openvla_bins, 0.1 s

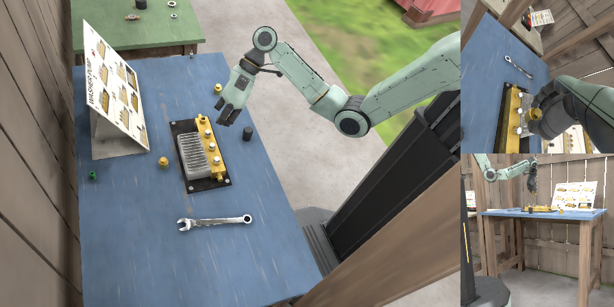R -16 -122 1070, -43 46 78, -29 75 -60, 25, tips 20 34 148, 31 78 150, 8 77 150, -14 52 67. Base. Camera 1817, 11 -59 -80

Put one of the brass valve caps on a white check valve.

126 140 126 128 128 115 22 128 128 128 128 128 128 128 128 128 128 128 128 128 128 128
